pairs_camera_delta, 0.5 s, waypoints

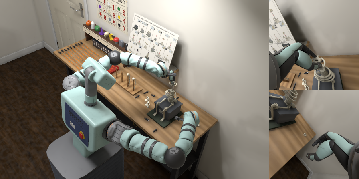R 340 225 1551, -2 73 68, 62 -53 58, 17, tips 13 18 104, 13 61 105, 5 36 62. L 254 -50 1714, 38 75 54, -27 65 -71, 11, tips 13 -21 105, 13 -54 106, 6 -37 56. Base. Camera 1409, 1 -73 -68

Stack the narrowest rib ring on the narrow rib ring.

R: position x=+0 y=+0 z=+0 rotation rx=+0.2 ry=+0.1 rz=+0.0 grip=+1 thumb thumb_x=+0 thumb_y=+0 thumb_z=+0 index index_x=+0 index_y=-1 index_z=+0 middle middle_x=+0 middle_y=+0 middle_z=+0 | L: position x=+0 y=+5 z=+3 rotation rx=-0.4 ry=+0.1 rz=-0.6 grip=-11 thumb thumb_x=+0 thumb_y=-5 thumb_z=-1 index index_x=+1 index_y=+5 index_z=-1 middle middle_x=+0 middle_y=+0 middle_z=+0 | base forward=+0 left=+0 turn_left=+0.0
